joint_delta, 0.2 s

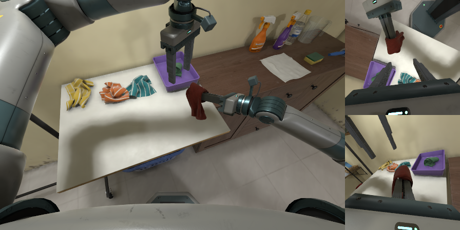R joints 27 56 -47 132 48 -28 41, 536 -100 981, 53 79 -32, 62 -61 -49, 4. L joints 94 13 -81 99 95 -99 -42, 551 -27 1081, 0 0 -100, -79 62 0, 76. Torso joints 733. Base. Head 0 56. Camera 126 -2 1446, 56 0 -83, 0 -100 0

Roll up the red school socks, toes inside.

R482487530499527477582496 L500501499506496501499495 B500500500 E500500
